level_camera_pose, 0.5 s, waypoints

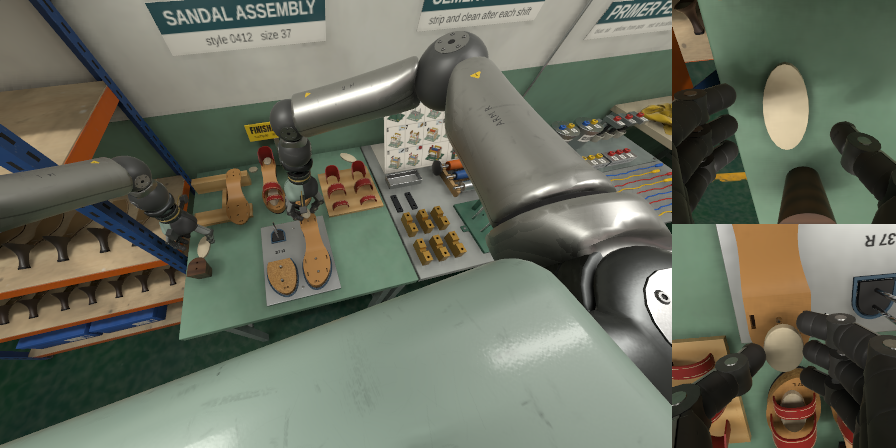R -96 578 408, -1 100 -2, -97 -2 -23, 26, tips 0 -22 145, 23 18 146, 0 21 147, -23 18 147. L -457 660 343, -2 100 -1, 100 2 6, 66, tips 0 43 145, 23 -41 147, 0 -41 147, -23 -41 147. Base. Head -19 58. Camera 708, 0 85 53, 100 0 0
R476645352499600498403498477026t500500500i500500500m500500500r500500500 L386665336498600499600502506066t500500500i500500500m500500500r500500500 B500500500 E500500

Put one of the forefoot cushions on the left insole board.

R477649352498600499403498477011t500504499m500496499 L386667335498600499599502514054t500495500i500505500m500505500r500505500
